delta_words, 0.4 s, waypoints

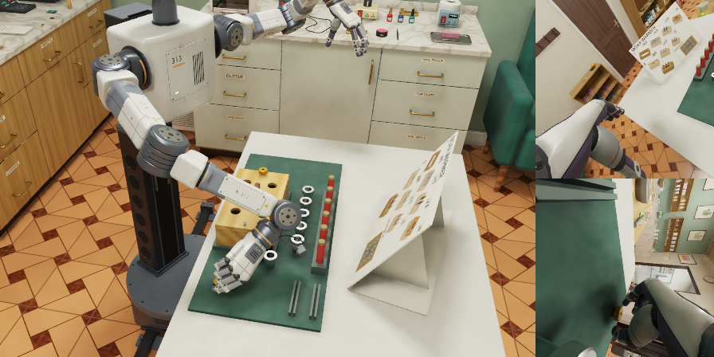R -100 920 867, -74 66 14, -19 0 -98, 25, tips 15 19 124, 15 74 125, 6 44 73, -10 40 65, -22 40 58. L 254 617 1590, 0 100 0, -78 0 62, 96, tips 15 12 123, 21 -106 124, 4 -106 125, -13 -107 122, -28 -104 102. Base. Camera 1810, 1 58 81, 100 -2 0

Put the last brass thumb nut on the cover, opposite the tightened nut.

R left 1 up 13 close 1t500500500i500501500m500500500r500500501l501499502 L down 1
